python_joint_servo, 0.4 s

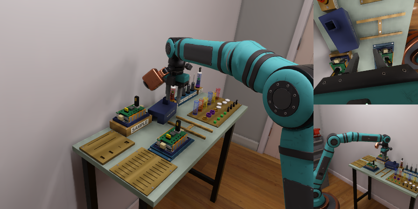R joints 22 20 78 0 82 -125, 798 -298 925, 0 0 -100, -97 -22 0, 42. Camera 201 407 1348, 63 -64 -45, -69 -72 6
arm.servo_j([0.384, 0.343, 1.368, -0.001, 1.430, -2.179])
arm.gripper.move(0.042)

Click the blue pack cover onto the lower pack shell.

arm.servo_j([0.411, 0.544, 1.095, 0.004, 1.497, -2.270])
